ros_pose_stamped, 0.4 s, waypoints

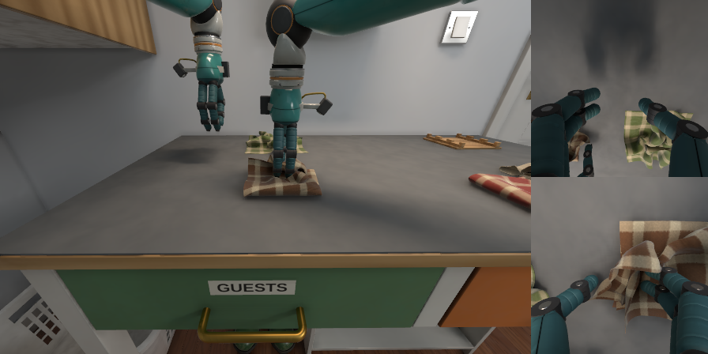R 574 -36 200, 9 0 -100, -100 4 -9, 57, tips 0 -36 146, 12 40 147, -12 35 147. L 689 125 267, 1 0 -100, 100 -6 1, 49, tips 0 34 145, 12 -32 147, -12 -33 146. Base. Head 0 25. Camera 191 0 344, 91 0 -42, 0 -100 0
right_pose: {position: {x: 0.5740, y: -0.0361, z: 0.2005}, orientation: {x: -0.694, y: 0.719, z: -0.029, w: 0.032}}
right_gripper: {position: 0.0567}
right_thumb: {thumb_x: 0.0000, thumb_y: -0.0363, thumb_z: 0.1456}
right_index: {index_x: 0.0115, index_y: 0.0397, index_z: 0.1468}
right_middle: {middle_x: -0.0115, middle_y: 0.0354, middle_z: 0.1470}
left_pose: {position: {x: 0.6893, y: 0.1254, z: 0.2674}, orientation: {x: 0.729, y: 0.685, z: 0.001, w: 0.003}}
left_gripper: {position: 0.0491}
left_thumb: {thumb_x: 0.0000, thumb_y: 0.0336, thumb_z: 0.1454}
left_index: {index_x: 0.0115, index_y: -0.0325, index_z: 0.1465}
left_middle: {middle_x: -0.0115, middle_y: -0.0328, middle_z: 0.1464}
base: {forward: 0.0000, left: 0.0000, turn_left: 0.000}
head: {pan: 0.000, tilt: 0.436}

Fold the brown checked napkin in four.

right_pose: {position: {x: 0.5722, y: -0.0343, z: 0.2100}, orientation: {x: -0.694, y: 0.719, z: -0.029, w: 0.032}}
right_gripper: {position: 0.0555}
right_thumb: {thumb_x: 0.0000, thumb_y: -0.0366, thumb_z: 0.1456}
right_index: {index_x: 0.0115, index_y: 0.0361, index_z: 0.1470}
right_middle: {middle_x: -0.0115, middle_y: 0.0359, middle_z: 0.1471}
left_gripper: {position: 0.0494}
left_thumb: {thumb_x: 0.0000, thumb_y: 0.0339, thumb_z: 0.1455}
left_index: {index_x: 0.0115, index_y: -0.0328, index_z: 0.1466}
left_middle: {middle_x: -0.0115, middle_y: -0.0327, middle_z: 0.1465}
